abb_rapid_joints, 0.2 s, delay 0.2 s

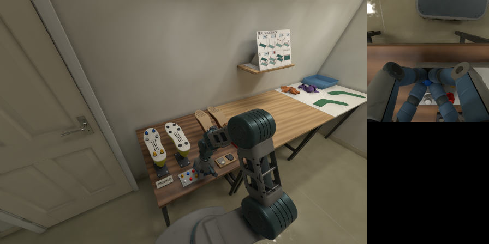R joints 93 -97 28 125 0 27 -44, 367 -139 39, 0 0 -100, 67 75 0, 11, tips 0 -15 156, 14 0 156, 0 15 156, -16 0 156. Torso joints 582. Base. Camera 19 130 794, 71 -30 -64, -39 -92 0
MoveAbsJ [92.8,-97.4,27.6,125.3,-0.1,26.9,-43.5], vmax, fine, tool0;
g_MoveTo 11.0;
Set_thumb [0.0,-14.6,156.0];
Set_index [14.4,0.0,155.8];
Set_middle [0.0,15.4,156.4];
Set_ring [-16.0,0.0,156.3];
Set_torso [581.5];
Set_base [0.0,0.0,0.0];

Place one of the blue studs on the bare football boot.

MoveAbsJ [92.6,-97.3,26.4,125.5,0.0,28.2,-43.5], vmax, fine, tool0;
g_MoveTo 0.0;
Set_thumb [0.0,-8.1,152.8];
Set_index [3.0,0.0,149.9];
Set_middle [0.0,2.5,150.2];
Set_ring [-3.3,0.0,150.0];
